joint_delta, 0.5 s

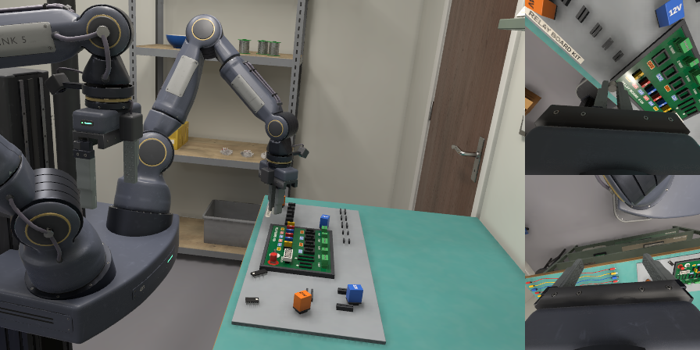R joints -35 -26 -10 115 -23 99 24, 219 -260 282, 0 0 -100, 0 100 0, 110. L joints 29 17 21 117 -35 50 -117, 377 297 66, 0 1 -100, 75 -67 0, 15. Torso joints 500. Base. Camera 571 -862 526, -19 93 -30, 97 22 7

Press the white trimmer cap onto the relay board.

L353604573474440542570485 B500500500
